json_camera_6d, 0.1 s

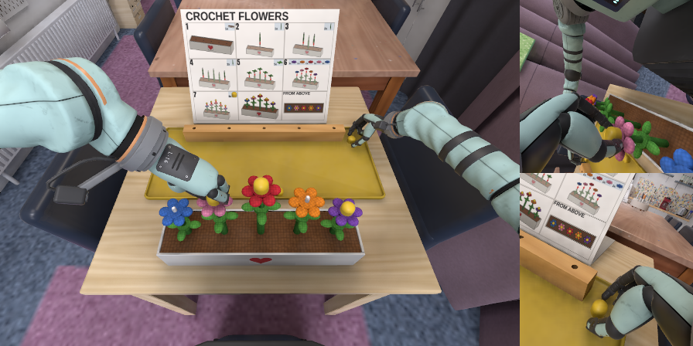R 271 -101 694, -42 53 73, -1 -81 59, 19, tips 13 17 104, 13 61 105, 6 36 62. L -72 37 360, 12 39 91, -95 -22 22, 9, tips 14 -24 104, 13 -54 105, 6 -37 55. Base. Head 0 40. Camera 1253, 0 -58 -81
{"right": {"position": [0.271, -0.101, 0.694], "rotation": [-0.906, -0.243, -0.346, -0.006, -0.811, 0.585], "gripper": 0.019, "thumb": [0.013, 0.017, 0.104], "index": [0.013, 0.061, 0.105], "middle": [0.006, 0.036, 0.062]}, "left": {"position": [-0.072, 0.037, 0.360], "rotation": [-0.283, 0.894, -0.347, -0.952, -0.216, 0.218], "gripper": 0.009, "thumb": [0.014, -0.024, 0.104], "index": [0.013, -0.054, 0.105], "middle": [0.006, -0.037, 0.055]}, "base": [0.000, 0.000, 0.000], "head": [-0.001, 0.698]}

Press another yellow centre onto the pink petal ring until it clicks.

{"right": {"position": [0.271, -0.101, 0.694], "rotation": [-0.907, -0.243, -0.346, -0.006, -0.811, 0.585], "gripper": 0.020, "thumb": [0.013, 0.017, 0.104], "index": [0.013, 0.062, 0.105], "middle": [0.006, 0.036, 0.062]}, "left": {"position": [-0.071, 0.037, 0.360], "rotation": [-0.294, 0.891, -0.346, -0.948, -0.225, 0.225], "gripper": 0.006, "thumb": [0.014, -0.026, 0.104], "index": [0.013, -0.052, 0.105], "middle": [0.006, -0.036, 0.057]}, "base": [0.000, 0.000, 0.000], "head": [-0.001, 0.698]}
